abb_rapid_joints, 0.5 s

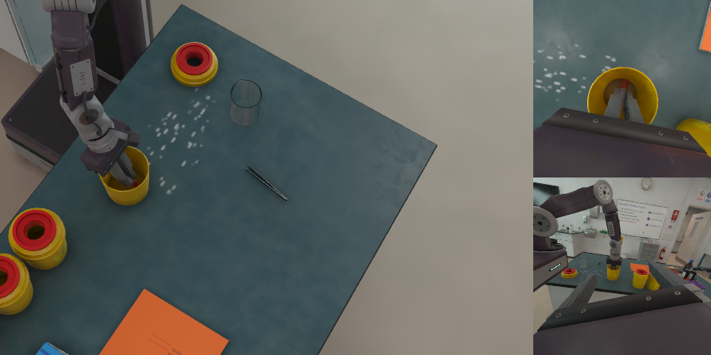R joints 22 44 108 68 95 4, 405 -63 326, 0 100 -10, 93 4 36, 110. L joints 31 50 112 -59 17 116, 360 446 56, 0 29 -96, 100 0 0, 11. Torso joints 762. Camera 863 962 1710, -37 -14 -92, -51 86 7
T_ROB_R: MoveAbsJ [21.6,44.4,108.1,68.1,94.8,4.1], vmax, fine, tool0;
T_ROB_R: g_MoveTo 110.0;
T_ROB_L: MoveAbsJ [31.3,50.4,111.8,-59.0,17.0,115.6], vmax, fine, tool0;
T_ROB_L: g_MoveTo 11.3;
Set_torso [762.1];

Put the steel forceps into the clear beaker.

T_ROB_R: MoveAbsJ [21.6,44.5,108.0,68.1,94.8,4.2], vmax, fine, tool0;
T_ROB_L: MoveAbsJ [31.2,51.6,111.6,-63.0,16.4,119.9], vmax, fine, tool0;
T_ROB_L: g_MoveTo 23.3;
